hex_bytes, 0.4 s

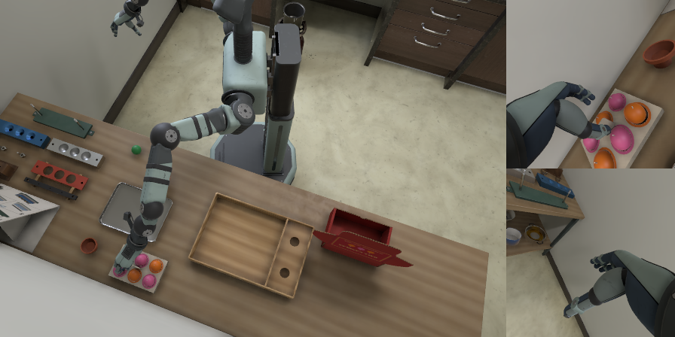R -506 1155 1114, 0 100 0, -100 0 -2, 81, tips 13 -10 103, 18 89 104, 3 90 105, -11 90 102. L -407 1258 199, -13 99 -7, 58 13 80, 52, tips 13 -7 105, 20 -72 106, 5 -71 105, -8 -34 56. Base. Camera 1354, 2 92 40, 100 -2 0

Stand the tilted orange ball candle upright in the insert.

800800800800800800000800800800800800800800800800800800800947833843747642C995AC800800800800800800800800800800800800800800800
